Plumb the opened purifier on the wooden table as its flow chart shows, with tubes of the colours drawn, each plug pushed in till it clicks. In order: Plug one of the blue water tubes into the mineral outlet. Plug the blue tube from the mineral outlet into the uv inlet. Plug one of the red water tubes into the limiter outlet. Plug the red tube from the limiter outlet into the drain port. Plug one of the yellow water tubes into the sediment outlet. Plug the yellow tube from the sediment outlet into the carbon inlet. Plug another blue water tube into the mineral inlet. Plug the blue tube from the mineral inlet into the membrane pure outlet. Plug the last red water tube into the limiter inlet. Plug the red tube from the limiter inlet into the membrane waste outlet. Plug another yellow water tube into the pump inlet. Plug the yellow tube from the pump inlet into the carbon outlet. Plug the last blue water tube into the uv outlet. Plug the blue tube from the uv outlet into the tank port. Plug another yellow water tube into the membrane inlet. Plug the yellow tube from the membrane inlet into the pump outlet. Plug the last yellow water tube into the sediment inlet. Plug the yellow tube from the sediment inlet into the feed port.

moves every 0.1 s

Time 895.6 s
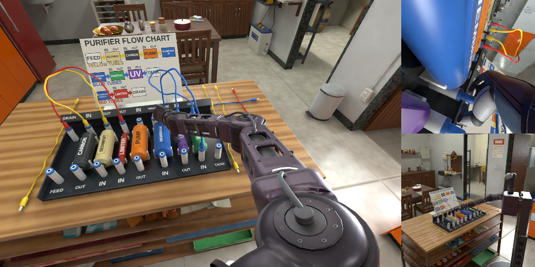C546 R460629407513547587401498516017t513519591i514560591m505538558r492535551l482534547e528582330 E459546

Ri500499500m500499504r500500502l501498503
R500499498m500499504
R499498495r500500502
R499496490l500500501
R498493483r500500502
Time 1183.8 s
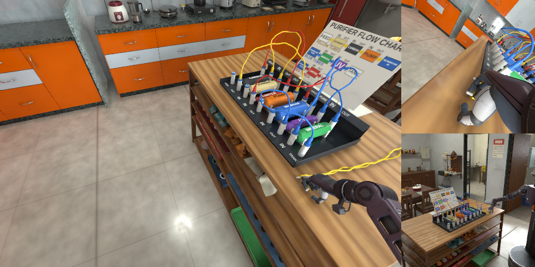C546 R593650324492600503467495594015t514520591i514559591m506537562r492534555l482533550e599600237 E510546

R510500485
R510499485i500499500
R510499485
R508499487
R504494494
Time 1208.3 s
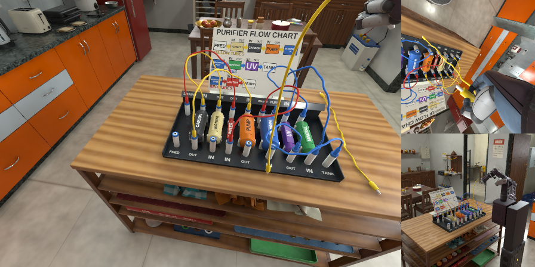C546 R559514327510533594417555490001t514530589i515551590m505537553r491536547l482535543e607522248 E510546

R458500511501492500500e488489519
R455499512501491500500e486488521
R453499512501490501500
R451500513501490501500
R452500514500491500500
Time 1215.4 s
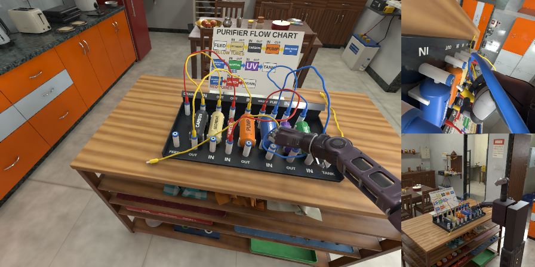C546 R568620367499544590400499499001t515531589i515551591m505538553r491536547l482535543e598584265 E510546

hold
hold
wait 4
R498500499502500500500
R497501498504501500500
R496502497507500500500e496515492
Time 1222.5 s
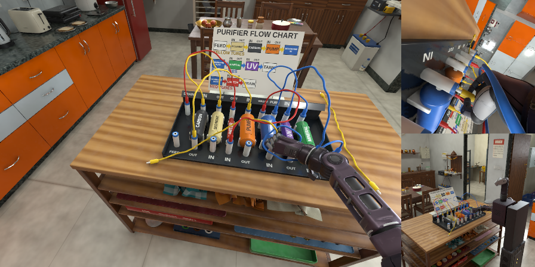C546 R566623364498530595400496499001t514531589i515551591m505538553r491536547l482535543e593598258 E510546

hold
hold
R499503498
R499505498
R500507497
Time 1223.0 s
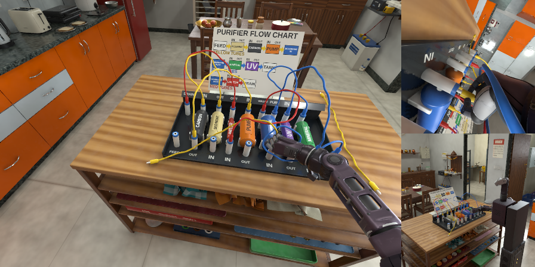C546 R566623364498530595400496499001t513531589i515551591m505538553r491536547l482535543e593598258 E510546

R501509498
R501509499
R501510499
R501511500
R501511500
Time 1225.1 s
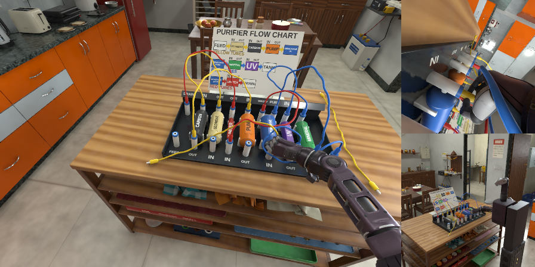C546 R566626363498531595400496499003t515529590i515552591m505538553r491536547l482535543e591599258 E510546

Rt499496501i499505500
Rt499491501i499507500m500499504r500499504l500500501
Rt499490501m500500505r500499503l500498505
Rt500494501m500500505r500498506l500499504
Rt500498500i500501501m500500505r500500503l500499502
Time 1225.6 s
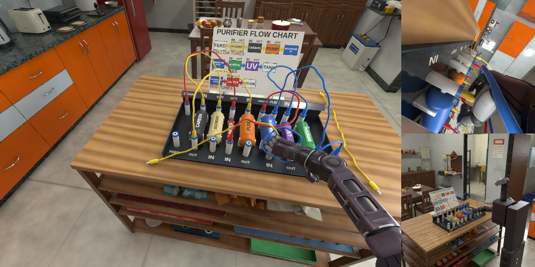C546 R566626364498530595400496499017t514519591i514560591m505537558r491534552l482533547e591599258 E510546

Rm500500504r500500503l500500501
Rm500499504r500500502l500500501
Rm500500503
R498500500m500500503l501500501
R498499498r500500501l501500501
R499496494m499501503r500500501l501500501
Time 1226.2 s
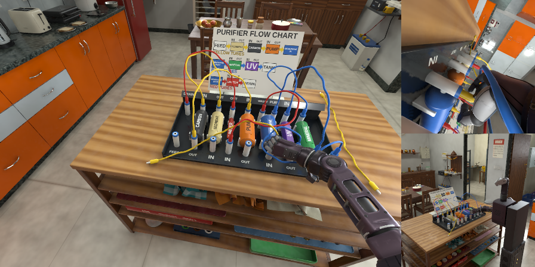C546 R566625363498530595400496500016t514519591i514560592m506536562r491534554l482533548e591599258 E510546

R499491489l500500501
R499487484m500500499l500500501
R499483481e518488483
R499481481
R499477481
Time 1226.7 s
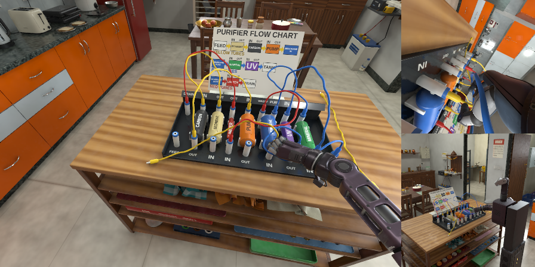C546 R566618355499530595400496500016t514519591i514560592m505537562r491534555l482533549e599595250 E510546

R499474482
R499470480
R499467478
R498465474
R498466473e518467478
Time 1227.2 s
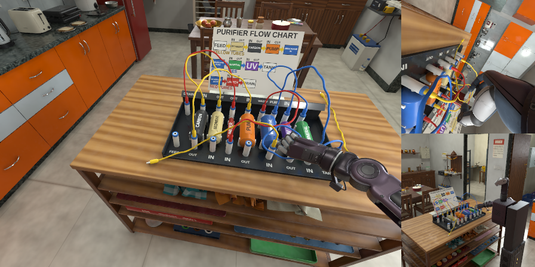C546 R566603344499531595400496500016t514519591i514560592m505537562r491534555l482533549e609582240 E510546

R498472477
R499482485
R498491494
hold
hold
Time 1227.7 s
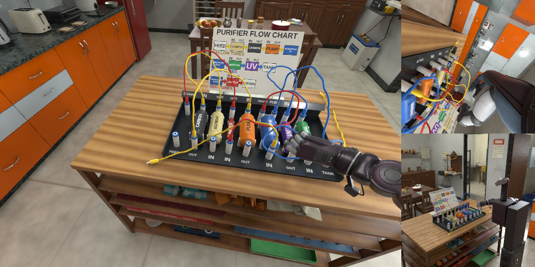C546 R566594337498530595400496500016t514519591i514560592m505537562r491534555l482533549e613574235 E510546

R499500500
hold
hold
B500506500
B500517500
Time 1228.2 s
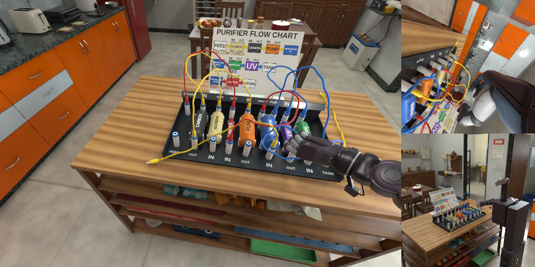C546 R566595337498530595400495499016t514519591i514560592m505537562r491534555l482533549e612574235 E510546

B500530501
B500540501
B500550501
B500559501
B500563502
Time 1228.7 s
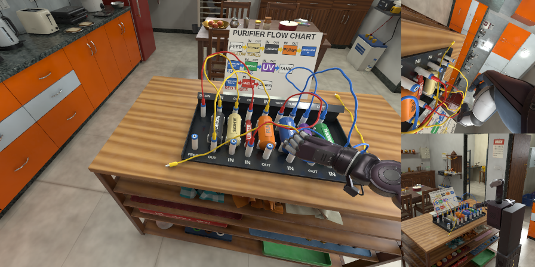C546 R566595337498530595400496499016t514519591i514560592m505537562r491534555l482533549e612574235 E510546

B500567502
B500568502
B500566501
B500562501
B500556501
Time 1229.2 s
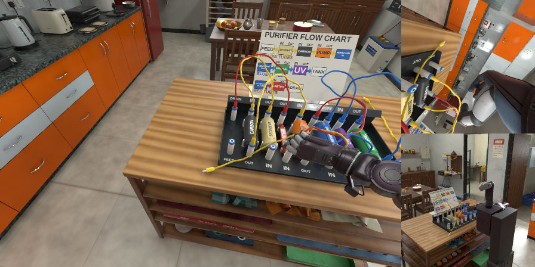C546 R567594337498530595400496499016t514519591i514560592m505537562r491534555l482533549e613574235 E510546

B500548501
B500537501
B500526501
B500514501
hold
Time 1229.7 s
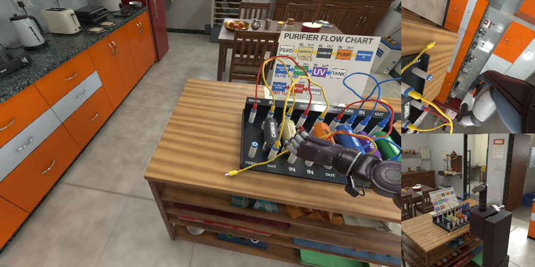C546 R567594337498530595400496500016t514519591i514560592m505537562r491534555l482533549e614574234 E510546

hold
hold
hold
hold
hold
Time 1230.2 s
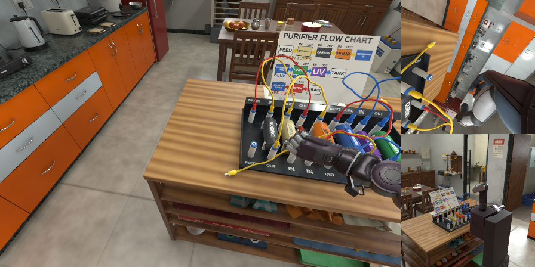C546 R566595337498530595400496499016t514519591i514560592m505537562r491534555l482533549e613574235 E510546

hold
R499500500i500499500
R498500502499501501500
R496502504496502501500
R493505507493505503500
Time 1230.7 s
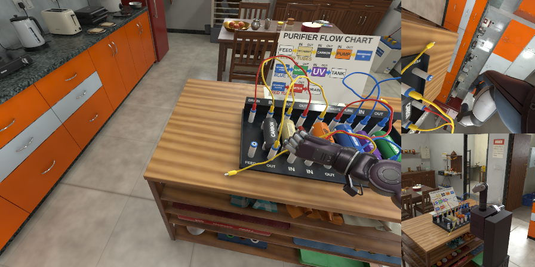C546 R566595338499533595400495501016t514519591i514559592m505537562r491534555l482533549e613573236 E510546

R491507510490507504500
R490507511488508505500
R489507511487509506500
R487508510487509507500
R486510510486511507500
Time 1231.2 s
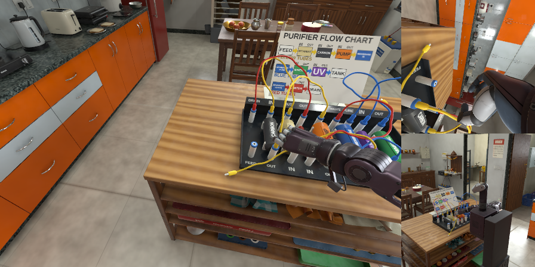C546 R561600343508551585402487517016t514519591i514559592m505537562r491534555l482533549e612568246 E510546

R487511509486512507500
R487510509486513508500
R486510508486513508500
R484510506487513508500
R484510505488513508500
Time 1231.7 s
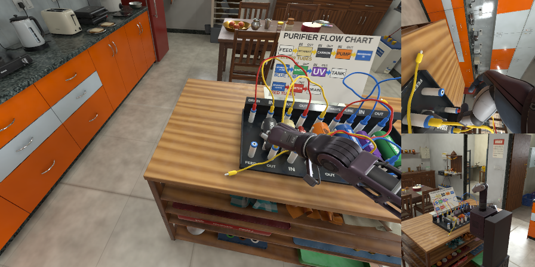C546 R555606347516573567411481542016t514519591i514559592m505537562r491534555l482533549e606578255 E510546

R484510504488513508500
R483511503488514508500
R483511501488514507500
R482510500488514507500
R482510500489514508500
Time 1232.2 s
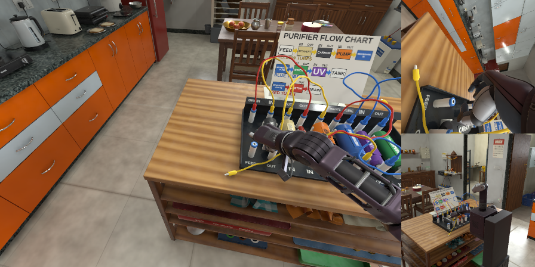C546 R547613348519588545427482566016t514519591i514559592m505537562r491534555l482533549e598585263 E510546

R481511499490515508500
R481510498490515508500
R480510497490515507500
R480512496490515507500
R480515495490515507500
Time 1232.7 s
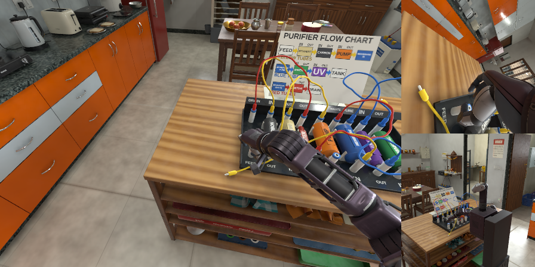C546 R537619346514596523451487586016t514519591i514559592m505537562r491534555l482533549e589592270 E510546

R480519494490515508500
R482525494492514507500
R484530495494512505500
R488532496495508504500
R492529497497505502500
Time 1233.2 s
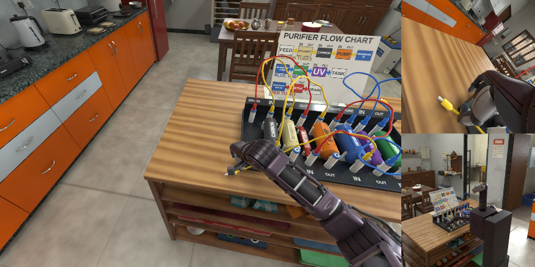C546 R529633344507600506472496596016t514519591i514559592m505537562r491534555l482533549e579601271 E510546

R496522498
R498514499500501500500
R499507499
hold
hold
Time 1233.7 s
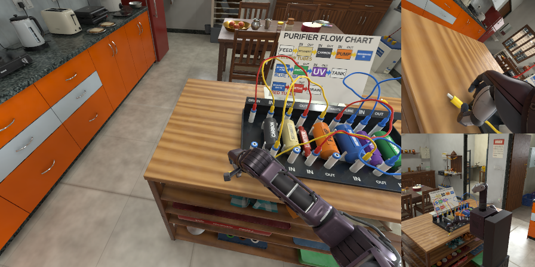C546 R528640343506600505475496597016t514519591i514559592m505537562r491534555l482533549e577604269 E510546

R499500500
R499506500500501500500
R499514500500502500500
R499520499500502500500
R500521499500502500500
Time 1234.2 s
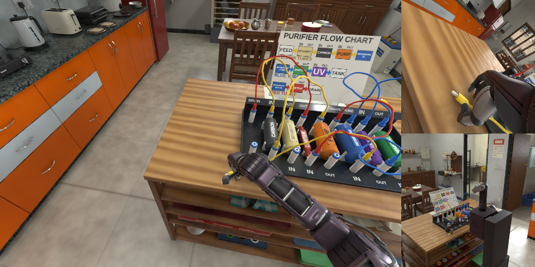C546 R528646343506600505477497597016t514519591i514559592m505537562r491534555l482533549e576606268 E510546

R500516497499502502500
R501509494499500505500
R502504491497499509500
R502502489495498513500
R502501491494497515500
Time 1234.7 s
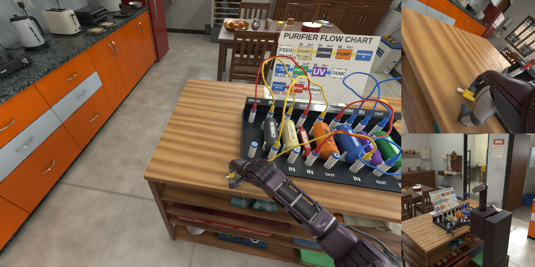C546 R529650339491600499477499597016t514519591i514559592m505537562r491534555l482533549e579607264 E510546

R502500493494497517500
R501500494494497518500
R501500495494497518500
R501501497494497517500
R501501498494497515500
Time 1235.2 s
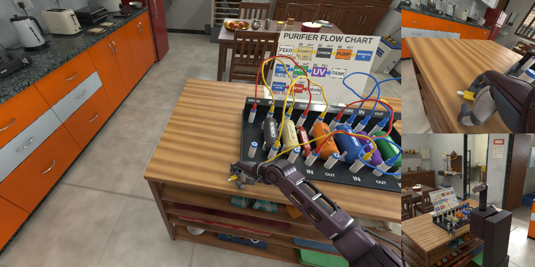C546 R529649337461591488471501596016t514519591i514559592m505536561r491534555l482533549e584605261 E510546

R501502501496498510500m500500501
R500503503
R499503502499500501500m500500502r500499501l500499501
hold
hold
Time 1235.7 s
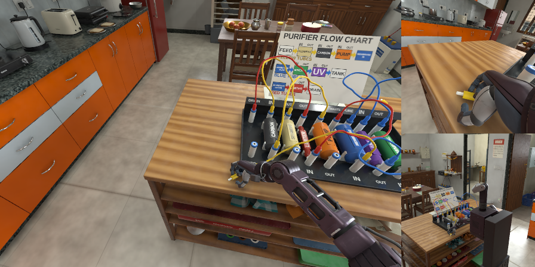C546 R529649338455588485470501595015t514519591i514559592m505536562r491533556l482532550e584605262 E510546

Rl501500501
Rm500501502
R499503501499499499500
R500504502499497499500l500501500
R501505503499495499500m499501503r500501500
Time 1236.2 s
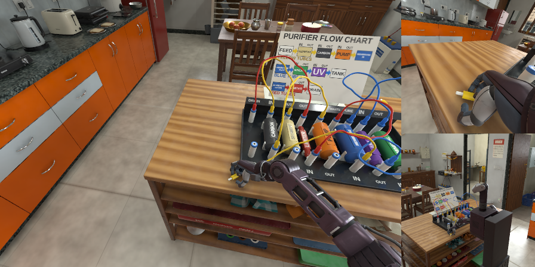C546 R529650338456588484468501595015t514519591i514559592m506536561r492533556l483532550e583604263 E510546

R501505504499494500500
R501505504499495500500t501505500i501494500m500500502
Rm500500501
hold
R500504501499499499500i500500499
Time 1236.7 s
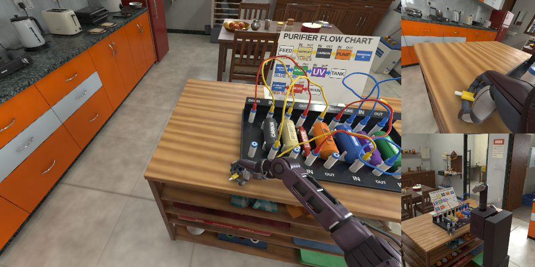C546 R530650339457588482464501593009t514524591i515554592m505536560r492534555l483533549e583604265 E510546

R500504501t500502499
Rt500498499i500498499
Rt500502498i501493498m500500501r500500499l499500500
Rt501509496i502486494m500500499r500500498l499501499
Rt502517492i504481489m500500498r500500498l500500498
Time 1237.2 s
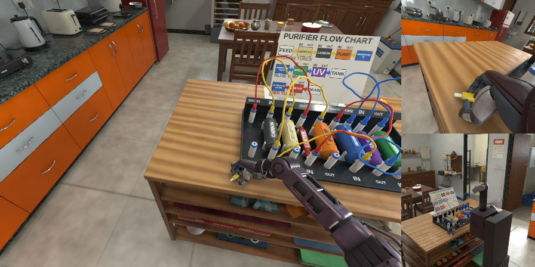C546 R530650339457588482463501593004t514526589i515551591m505536559r492534554l482533548e583604265 E510546

Rt502518491i504481488m500500498r500500498l500500498
R499501500m500500498r500500498l500500498
R499499500t503518491i504483490m500500498r500500498l500501498
R500492499t503518490m500500497r500500498
R502484499i504482489r500500498l500501499e508491502
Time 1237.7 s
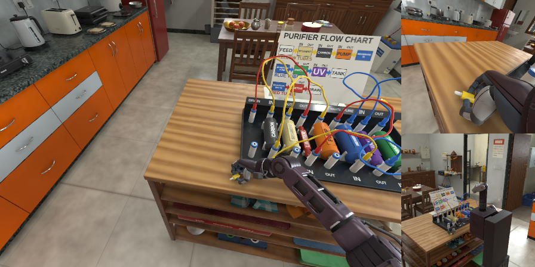C546 R530648338457588481463502593002t515528590i515549591m505536555r492534551l483533544e583603264 E510546

R503480500t503519489r500500498l500501499
R502481499i504481488m500501499r500500498
R500486499
hold
hold
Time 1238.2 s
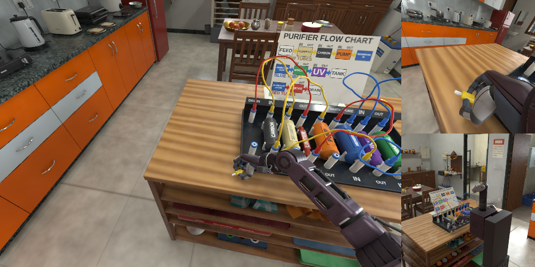C546 R531642338457588481463502593002t515528590i516549591m505537553r492533549l483534543e586600265 E510546

Rm500501499r500501499l500501499
hold
R500497499
R501492498
R503483498501499499500r499501499
R505472497503498499500
